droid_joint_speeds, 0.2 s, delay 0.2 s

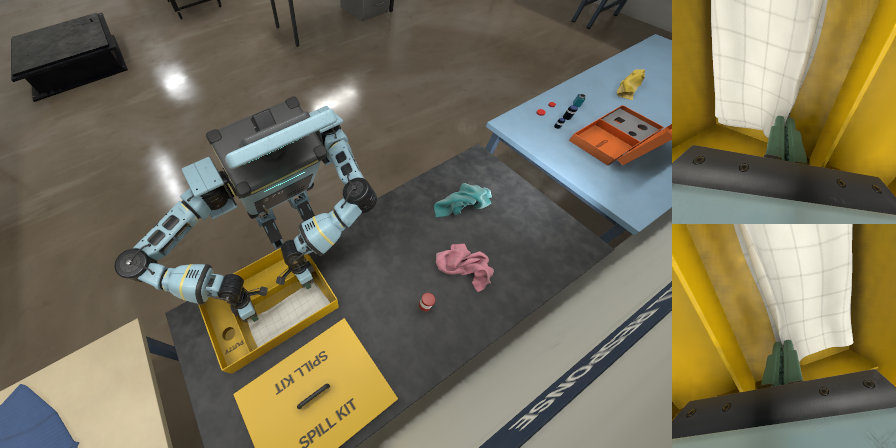R joints 110 72 -99 124 67 -70 -33, 446 -337 839, 24 0 -97, 97 -1 24, 2. L joints 122 -8 -112 90 81 -70 10, 444 -106 837, 24 1 -97, -97 1 -24, 2. Torso joints 402. Base. Camera 903 -181 1973, -48 24 -85, 53 85 -6

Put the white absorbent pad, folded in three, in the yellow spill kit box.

[0.00, 0.00, 0.00, 0.02, -0.01, -0.04, 0.02, 0.97, -0.01, 0.01, 0.01, 0.02, -0.01, 0.02, 0.02, 0.97, -0.001, 0.000, 0.000, 0.00]
